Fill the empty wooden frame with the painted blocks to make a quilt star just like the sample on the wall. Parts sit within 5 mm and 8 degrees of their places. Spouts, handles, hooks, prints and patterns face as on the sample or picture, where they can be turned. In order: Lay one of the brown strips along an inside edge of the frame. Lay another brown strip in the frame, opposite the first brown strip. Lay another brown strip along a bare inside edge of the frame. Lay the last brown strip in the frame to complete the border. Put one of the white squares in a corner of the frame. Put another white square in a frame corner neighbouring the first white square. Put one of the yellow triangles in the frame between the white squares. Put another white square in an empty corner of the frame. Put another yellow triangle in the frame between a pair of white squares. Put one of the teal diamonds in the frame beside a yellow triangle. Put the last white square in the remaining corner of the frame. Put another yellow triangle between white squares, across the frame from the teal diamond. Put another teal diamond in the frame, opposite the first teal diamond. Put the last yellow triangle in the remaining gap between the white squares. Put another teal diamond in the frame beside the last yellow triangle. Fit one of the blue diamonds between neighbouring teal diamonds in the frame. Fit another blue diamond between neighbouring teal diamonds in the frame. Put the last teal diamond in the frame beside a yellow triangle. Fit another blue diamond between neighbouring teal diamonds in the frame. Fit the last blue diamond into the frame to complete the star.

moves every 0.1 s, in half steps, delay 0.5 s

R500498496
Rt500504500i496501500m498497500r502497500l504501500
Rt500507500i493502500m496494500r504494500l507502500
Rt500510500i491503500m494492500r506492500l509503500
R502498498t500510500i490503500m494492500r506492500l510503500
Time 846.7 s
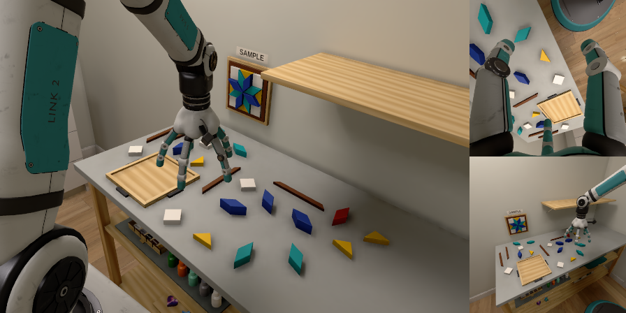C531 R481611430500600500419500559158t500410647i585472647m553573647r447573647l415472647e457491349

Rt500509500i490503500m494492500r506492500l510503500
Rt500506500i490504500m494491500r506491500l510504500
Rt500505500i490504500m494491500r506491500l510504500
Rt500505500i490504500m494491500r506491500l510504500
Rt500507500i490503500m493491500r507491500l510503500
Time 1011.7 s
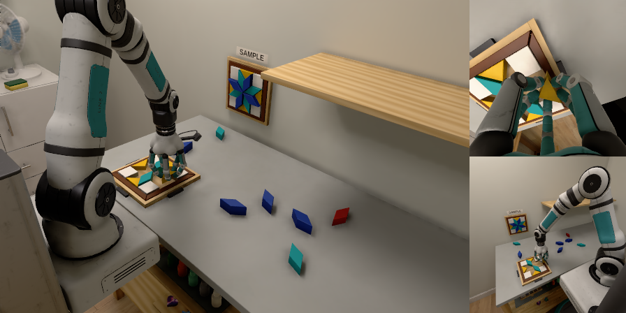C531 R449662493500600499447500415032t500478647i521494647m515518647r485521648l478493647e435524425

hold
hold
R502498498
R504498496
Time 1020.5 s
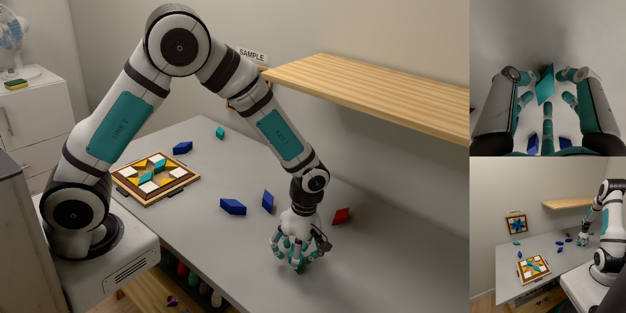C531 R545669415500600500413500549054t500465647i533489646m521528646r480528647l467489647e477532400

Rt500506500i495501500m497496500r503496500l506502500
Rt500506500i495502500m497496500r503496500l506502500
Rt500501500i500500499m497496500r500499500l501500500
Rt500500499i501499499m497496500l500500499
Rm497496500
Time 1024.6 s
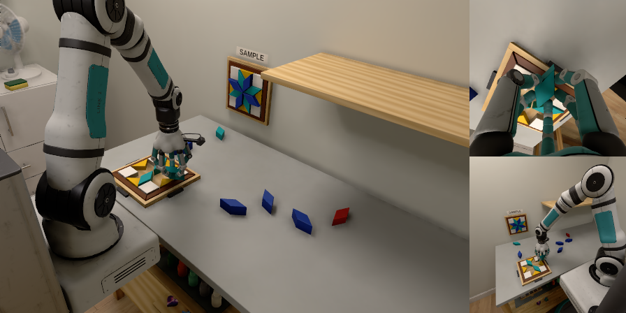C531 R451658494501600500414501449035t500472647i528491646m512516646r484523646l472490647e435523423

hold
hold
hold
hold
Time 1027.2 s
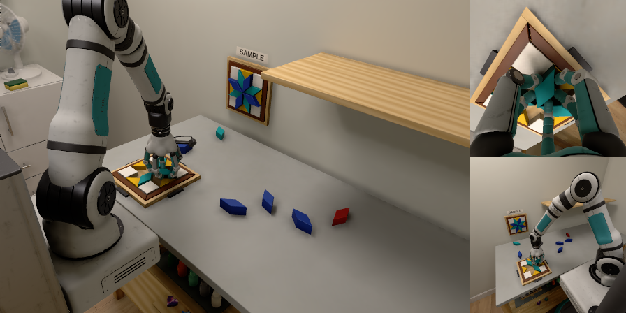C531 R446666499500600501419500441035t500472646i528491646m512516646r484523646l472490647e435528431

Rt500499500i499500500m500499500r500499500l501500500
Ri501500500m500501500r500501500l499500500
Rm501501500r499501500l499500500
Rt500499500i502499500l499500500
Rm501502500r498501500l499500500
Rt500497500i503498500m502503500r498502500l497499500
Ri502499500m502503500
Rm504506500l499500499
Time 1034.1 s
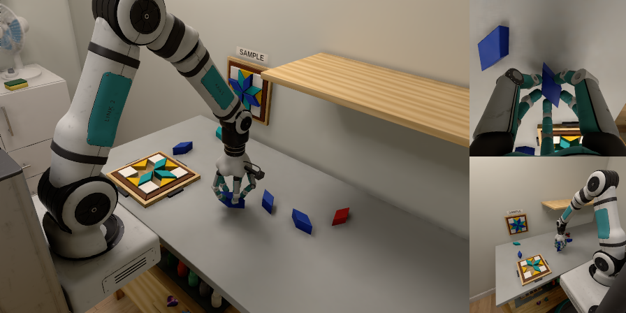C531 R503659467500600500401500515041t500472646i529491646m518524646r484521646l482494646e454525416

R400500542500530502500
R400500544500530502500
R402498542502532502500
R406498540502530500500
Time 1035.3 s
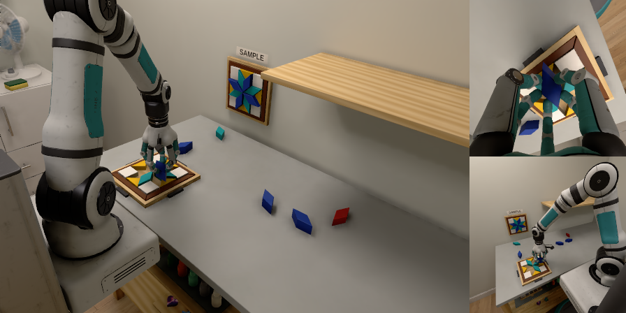C531 R443655494501600500430501572041t500472646i529491646m519524646r484521646l482494646e432522420

hold
hold
hold
R502504498
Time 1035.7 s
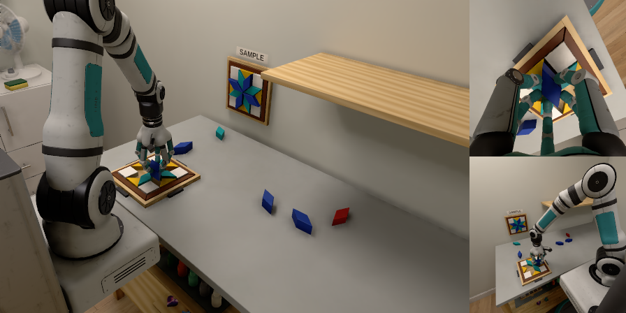C531 R441656495500600500432500573041t500472646i529491646m518524646r484521646l482494646e432523421

R502510498500502500500
R500516498
R500520498i495502498l503500499
R500522496
R500518498
R500516498
R500516498
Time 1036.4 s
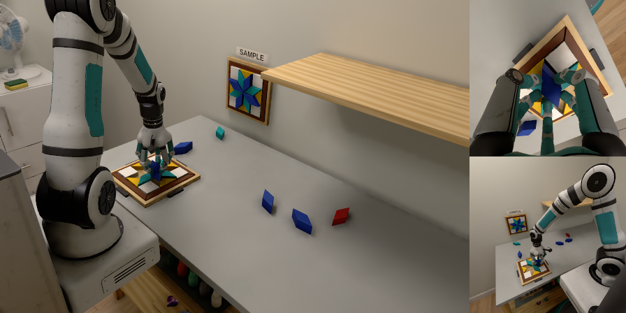C531 R441657495500600500432500574041t500472646i529491646m518524646r484521646l482494646e432523423

R502512498
R502504498
R500500498
Ri494501498l503501499
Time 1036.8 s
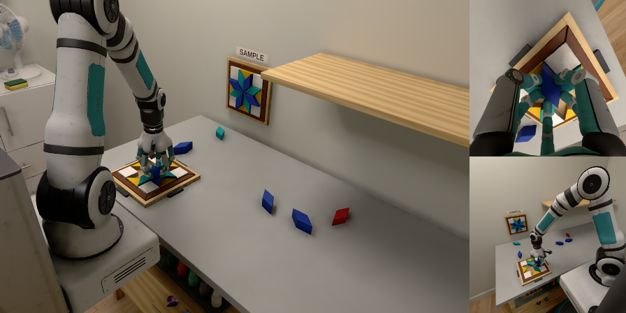C531 R441662495500600500432500574041t500472646i529491646m518524646r484521646l482494646e432525426

hold
hold
Rt500501500i497501499m498498499r502499500l501501499
Rt500501500i500501500m500500501r500499500l500500499
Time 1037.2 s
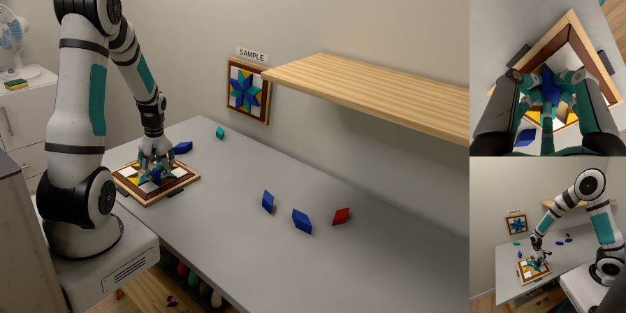C531 R441664495500600500432500574041t500472646i529491646m518524646r484521646l482494646e433525428

Rt500499500i501500500m500501500r500501500l499500500
Rm500501500r500501500
Rt500498500i501499500m501501500r500502500l499499501
Rt500498500i501499500r499502500l498499500
Rt500497500i503499500m502502500r498503500l497499500
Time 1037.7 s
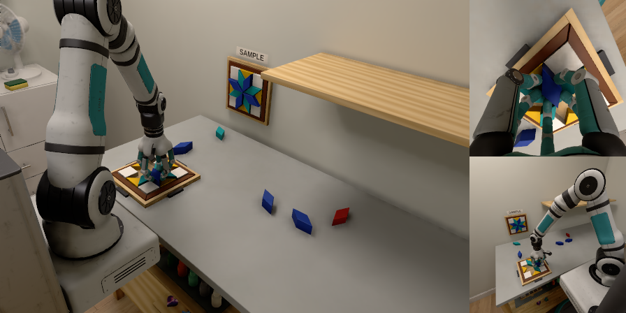C531 R441664495500600500432500574041t500472646i529491646m519525646r483521646l482494646e433525428

Rt500498500i502499500
Rt500499500i500500499r499501500
Ri498500500
R502490496
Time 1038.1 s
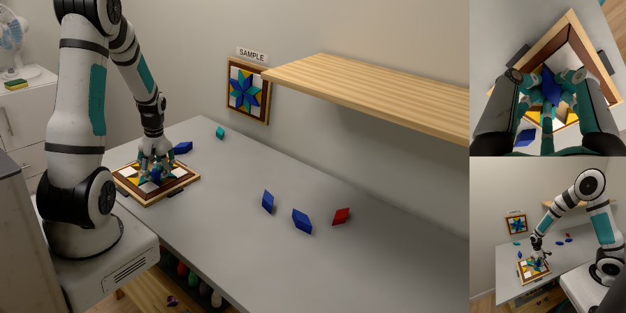C531 R441664495500600500432500574044t500470646i530491646m519526647r483523646l481493647e433525428

R506476496
R527470487t500498500i502499500m501502500r499502500l495498500
R561476475500498500500t500497500m500502500r498503500l491497500
R587488464m500501500l489497500
R598494460500498500500m499499500r499502500l492498500
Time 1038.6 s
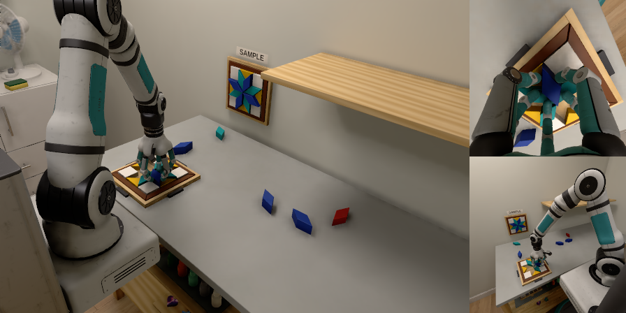C531 R441664495500600500432500574049t500468646i531490646m521528647r481525646l478492647e433525427

R602498460m499499500
R602498460500498498500t500499501
R602498460500496498500
R600498462i501500500
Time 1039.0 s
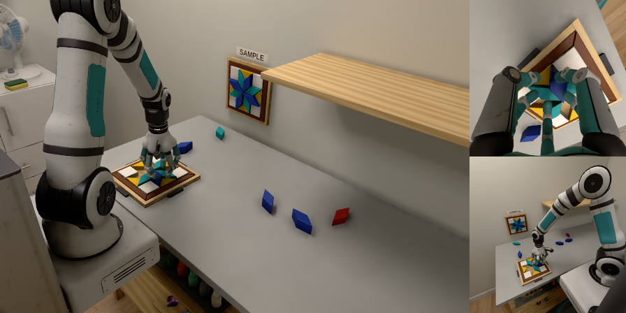C531 R450659492500600500432500573053t500466646i532490646m521529647r480527646l473491646e436523422

R602498462
R602498460500498498500
R602498460
R600498460500498498500
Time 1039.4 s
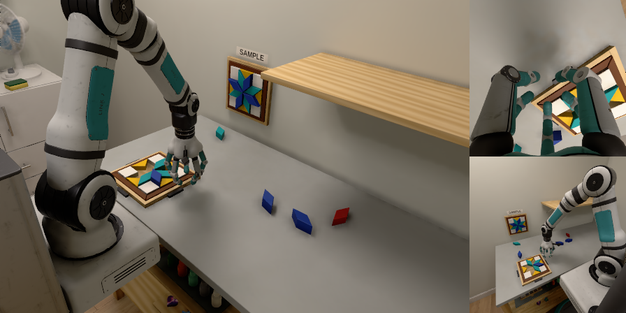C531 R472659483500600500431500572054t500465646i533489646m521528647r479528646l467489646e443523419

R600500460500498500500
R600498460500496500500
R602498460
R602498460500498498500
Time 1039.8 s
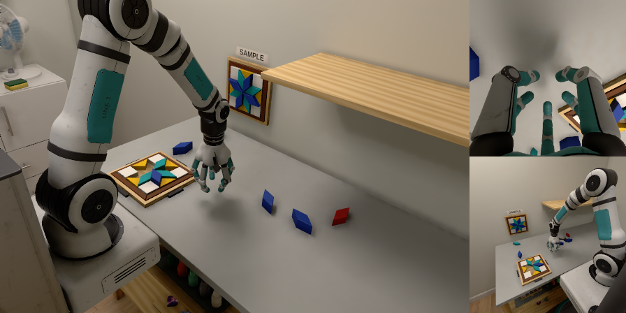C531 R494659475500600500429500571054t500465647i533489646m520528647r479528646l467489646e451524418

R600498460500498498500
R600498460
R598498460500498498500
R596500462
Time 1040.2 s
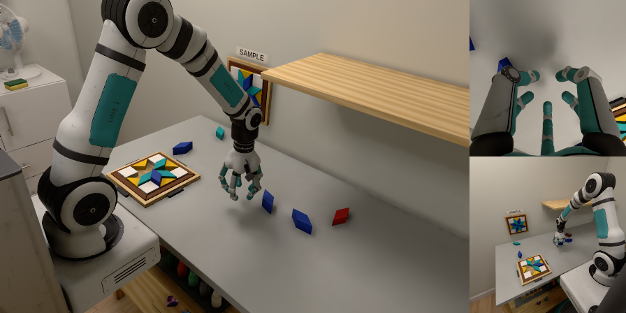C531 R516659467499600500428499569054t500465647i533489646m520528647r479528646l467489646e461528417

R587500466500498498500
R573500471
R549504480
R526510489
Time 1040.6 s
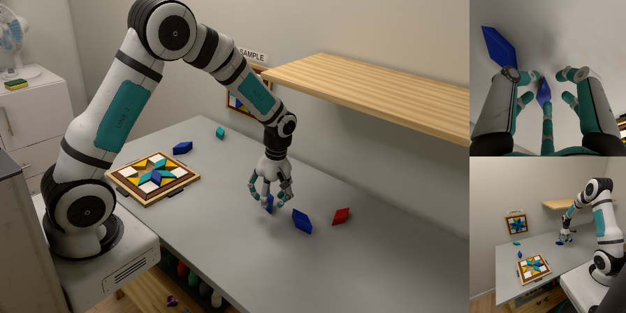C531 R538659459500600500427499568054t500465647i533489646m520528647r479528646l467489646e472533416

R508510496
hold
hold
R498498500500498500500
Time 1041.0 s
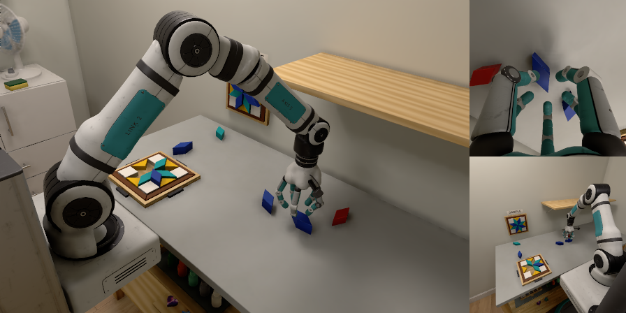C531 R555659452500600500426500568054t500465647i533489646m520528647r479528646l467489646e481539414

hold
hold
hold
hold
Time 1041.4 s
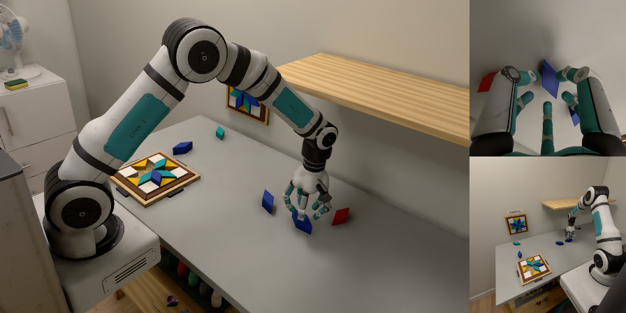C531 R557661451500600500426500568054t500465647i533489646m520528647r479528646l467489646e482540415

R498498498
hold
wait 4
R498498500
hold
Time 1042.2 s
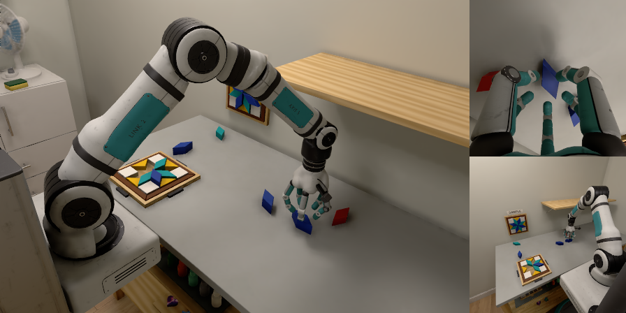C531 R557661452500600500426500567054t500465647i533489646m520528647r479528646l467489646e482540415

hold
R498500498
hold
R498498498
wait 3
R500506498500502500500
R500514498
R500522498
R498522498
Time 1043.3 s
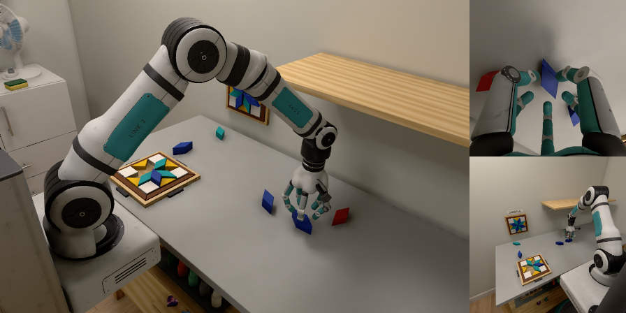C531 R557661451500600500426500567054t500465647i533489646m520528647r479528646l467489646e482540415

R498518498
R498512498500502500500
hold
R500500500
Rt500503500i499500500m499498500r501499500l501501500
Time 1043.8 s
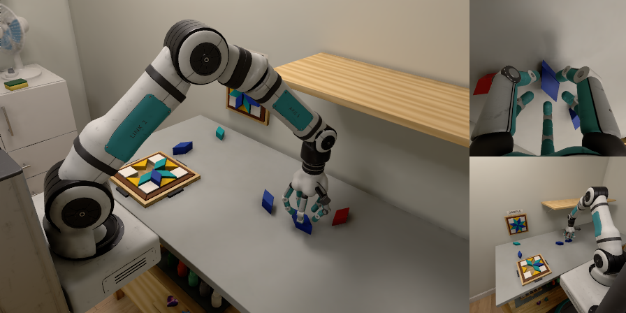C531 R557665451500600500426500568054t500465647i533489646m520528647r479528646l467489646e484542415

Rt500506500i496501500m497496500r503496500l504502500
Rm497496500
Rt500506500i496501500m497496500r503496500l505501500
Rt500506500i496501500m497496500r503496500l505501500
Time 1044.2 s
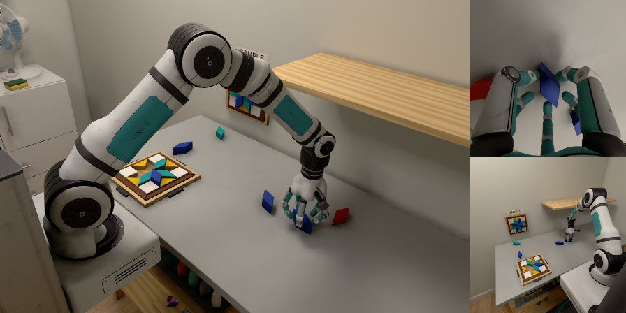C531 R557667451500600500427500568054t500465647i533489646m520528647r479528646l467489646e484542416

Rt500504499i496501500m500499499r503496500l505501500
Rt500500499i501500500m500500499r500501500l505501500
Ri501500500l505502500
Rl505502500
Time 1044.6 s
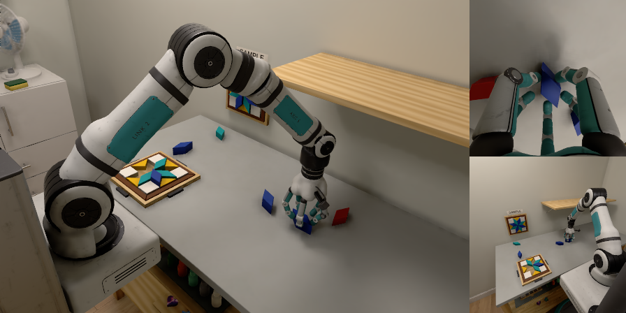C531 R557667451500600500427500568045t500470647i530490646m518525647r482525647l470491647e484542416

Rr500501500l505502500
Rl505502500
Rl505502500
Rl505502500
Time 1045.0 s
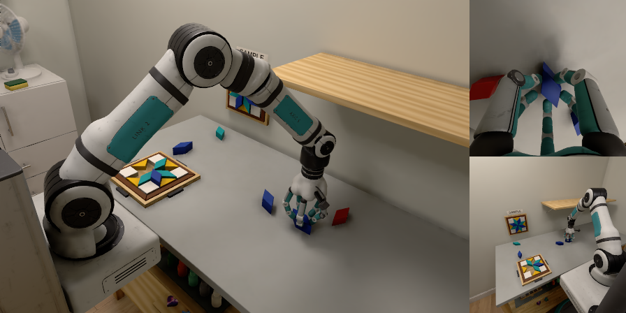C531 R557667451500600500427500568043t500472647i530491647m518525647r482523647l475492647e484542416

Ri499500499r501499499l502500499
Rt500503499i494501498m497496498r504495498l505501497
hold
R498496498
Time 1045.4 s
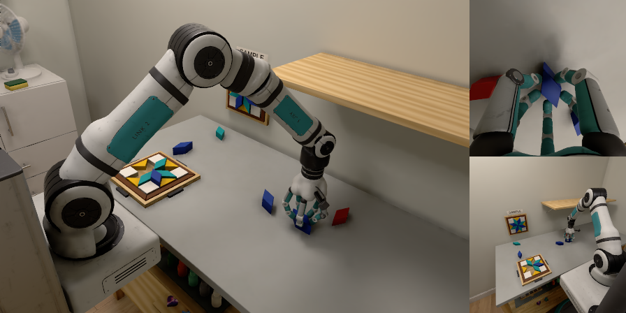C531 R557667451500600500427500568044t500471647i530491647m518525647r482524647l481494647e484542416

R496484498500498500500r502498499
R488470501500496500500
R462458508500488500500r502500499
R435454517500480500500
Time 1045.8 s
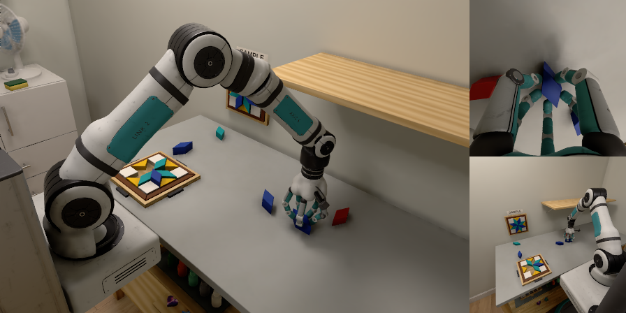C531 R557667451500600500427500568041t500473646i530491646m518524646r483523646l483494647e484542416

R413456524500472500500
R405462530500468500500
R406474538500466500500
R406484544500466502500
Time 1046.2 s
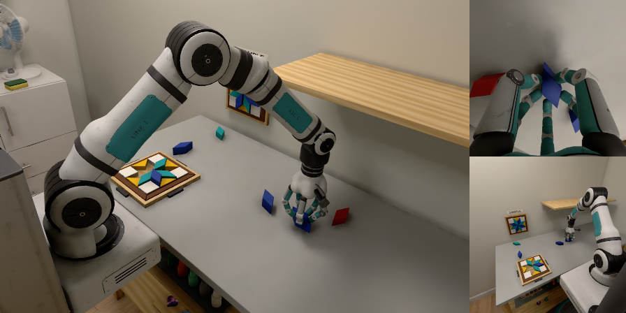C531 R555664452500600500425500566040t500473646i530491646m518524646r483521646l483494646e480539415

R406492548500466502500
R408496552500464502500
R408498552500464502500
R408498552500464500500
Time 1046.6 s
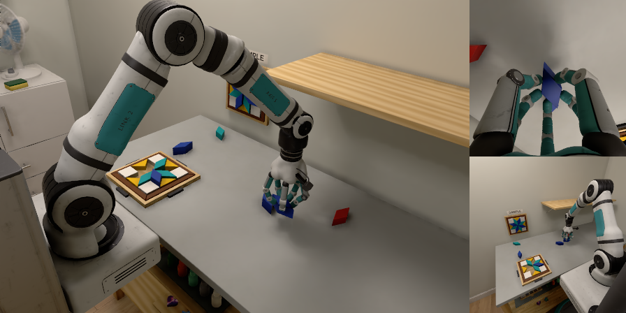C531 R537655458501600500413501549040t500473646i530491646m518524646r484522645l483494646e467530414

R410498552500464500500r502500500
R410498550500464502500l504500498
R410498550502464502500
R410498552502464502500
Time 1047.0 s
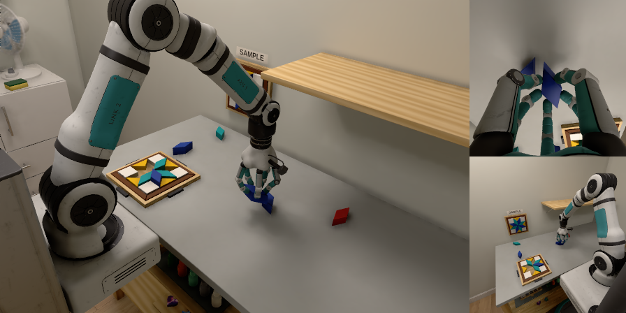C531 R519654467500600500404500528040t500473646i530491646m518524646r484522645l483494646e459527416

R410500552500464502500
R410500552500464502500
R410498550502464502500
R408498550502464502500i495502498
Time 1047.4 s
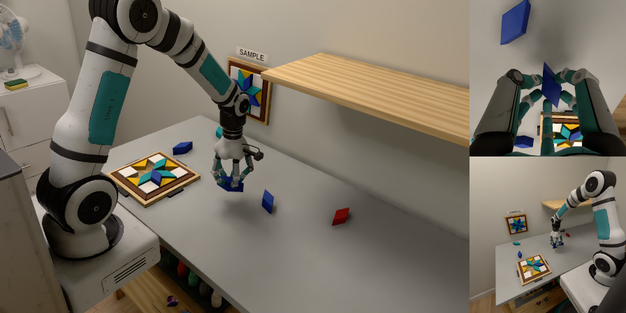C531 R497654480500600499400500498041t500473646i530491646m518524646r483522646l483494646e450524419

R408498552502464500500
R410498552500464500500
R416496548500466502500i495501498r503500499
R424498541500470502500
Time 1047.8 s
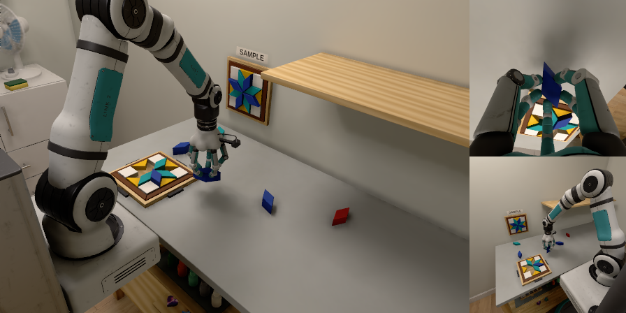C531 R478654492500600499404500471040t500473646i530491646m518524646r483522646l483494646e443525423

R437498535502476502500
R451500528502480502500
R471506515502488502500
R486508505
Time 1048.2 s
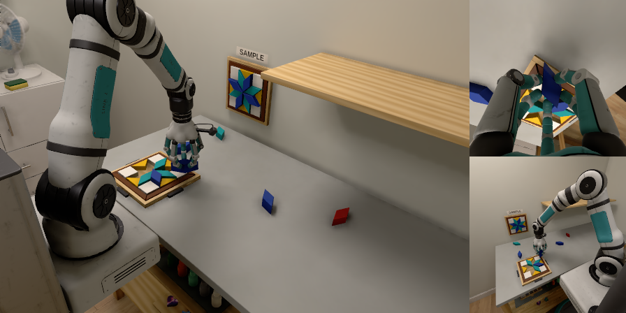C531 R458654503501600499415500447040t500473646i530491646m518524646r483522646l483494646e437526429

R496506498500498500500
Rm496497499r502500500
hold
hold
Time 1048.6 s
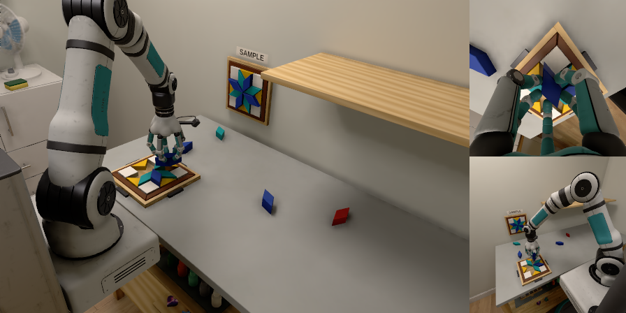C531 R446654511500600499426500433040t500473646i529491646m518524646r484522646l483494646e434528432

hold
hold
R502498498
hold
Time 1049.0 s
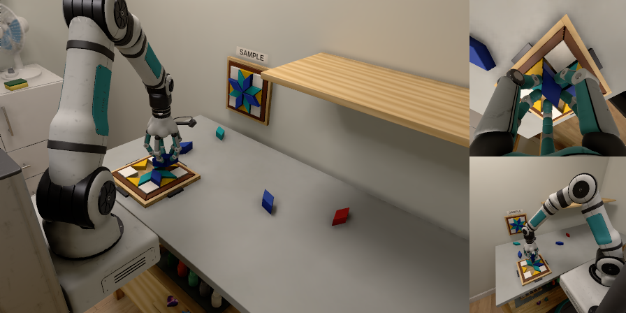C531 R445656511500600499427500432041t500473646i529491646m518524646r484522646l483494646e434528433

hold
hold
R500496496m496496498
hold
hold
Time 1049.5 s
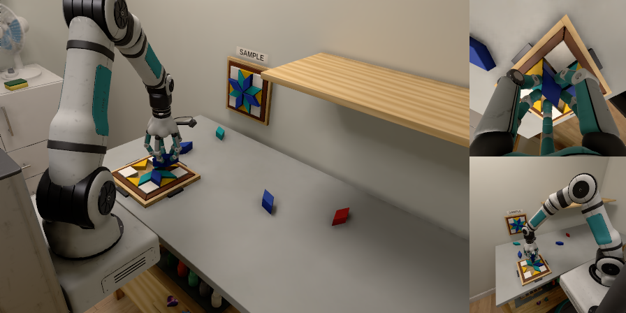C531 R445656511500600499427500432041t500473646i529491646m518524646r484522646l483494646e434528433

Rm497496498
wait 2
R500504498500498500500
R500508500500494500500
R500506500
R500504498
R500510496
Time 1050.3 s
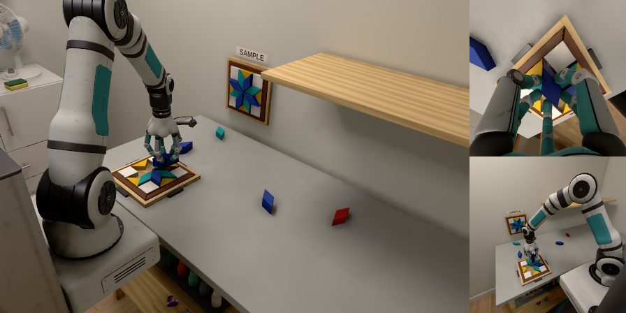C531 R445656511500600499427500432040t500473646i529491646m518524646r484522646l483494646e434528433

R500516496
R500518498
R500518498
R500516498
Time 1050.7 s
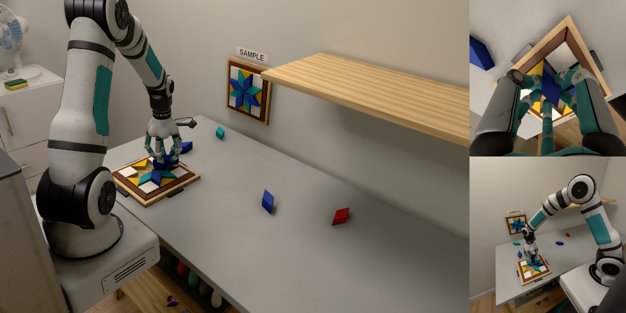C531 R445657511500600499429500430040t500473646i529491646m518524646r484522646l483494646e434529434

R500514498
R500510498
R500506498
hold
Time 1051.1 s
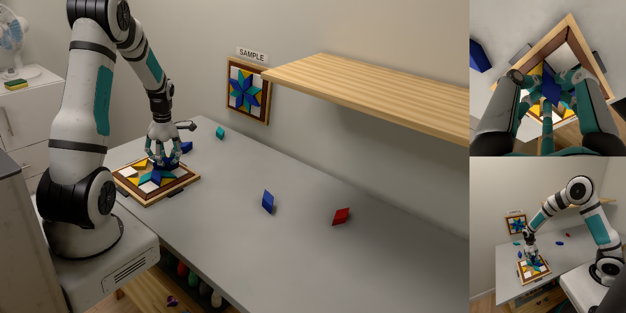C531 R445661511500600499429500430040t500473646i529491646m518524646r484522646l483494646e434531436

hold
hold
Ri497500499m498498499r501500499l502500499
Rt500499500i499500500m500499500r500499500l501500500
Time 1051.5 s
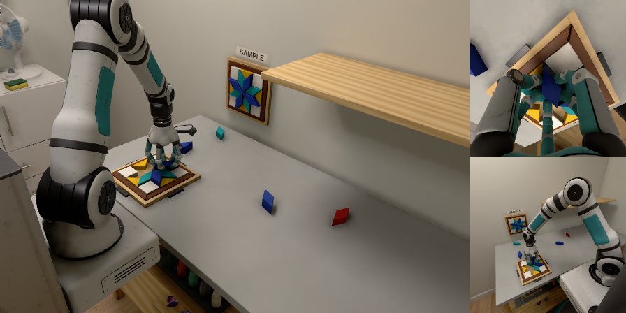C531 R445664511500600499429500430040t500473646i529491646m518524646r484522646l483494646e435531438

Ri501500500m500501500r500501500l499500500
Rt500499500m501501500r500501500
Rt500499500i501500500r499502500l499500500
Rt500498500i501499500m501501500r499502500l498499500
Rt500497500i503499500m501502500r498503500l497499500
Rr499502500l496498500
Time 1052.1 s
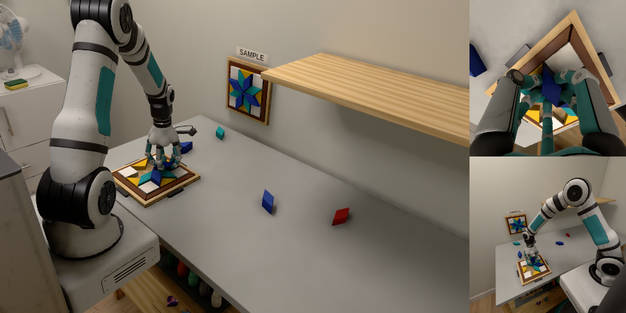C531 R445664511500600499428500430042t500472646i530490646m519524646r483522646l482494647e435532438

Rt500498500i501499500m500501500l493498500
Rl491497500
R500494496i498500500m499499500l492498500
R500486496t500499500i498501500r500501500
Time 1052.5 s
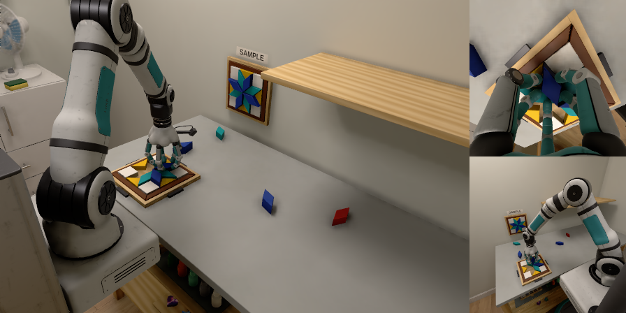C531 R445664511500600499428500430046t500470646i532490646m520526646r482524646l480494647e435532438

R502476498t500497500i501500500m501501500r498503500l495498500
R502470498i501500500m501502500
R500470498l497499500
R500478498
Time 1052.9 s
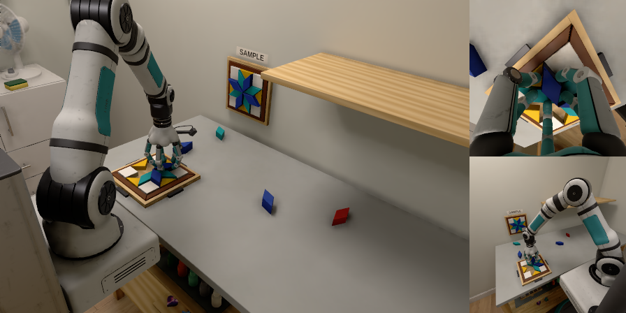C531 R445664511500600499428500430048t500468646i533489646m520527647r481525646l472491646e435531438

R500488498
hold
hold
hold
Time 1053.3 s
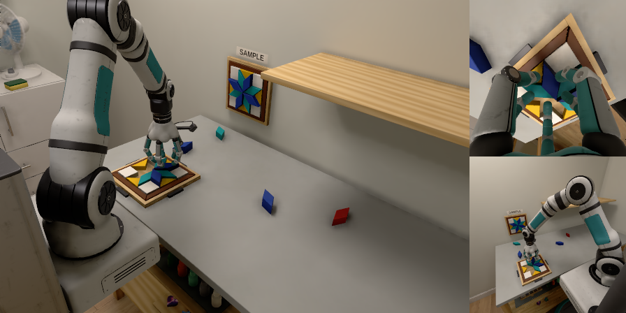C531 R445659511500600499428500430053t500466646i533489647m520528647r480528646l467489646e434529435

B500502500
B500509500
B500520500
B500530499
B500539499
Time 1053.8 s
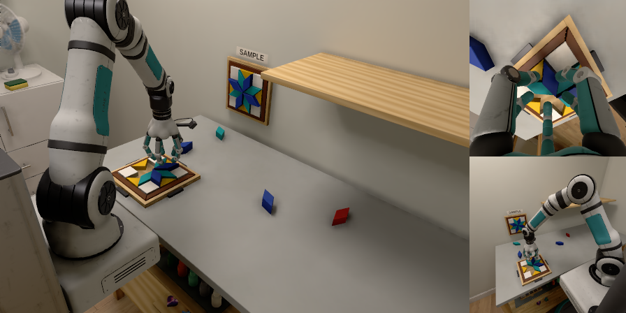C531 R445658511500600499428500430054t500465646i533489647m521528647r479528646l467489647e434529434

B501547499
B501553499
B500558499
B500561499
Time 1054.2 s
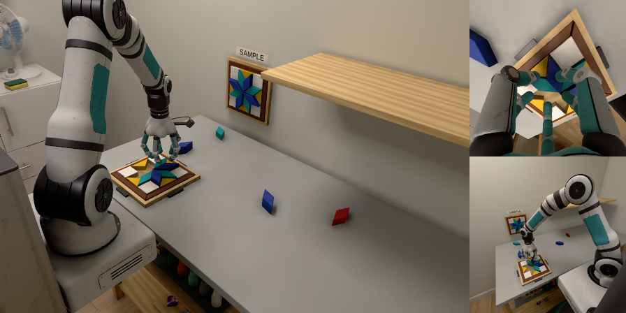C531 R440658516500600499428500430054t500465646i533489647m521528647r479528646l467489647e429529439

B500562499
B501561499
B501559499
B500556499
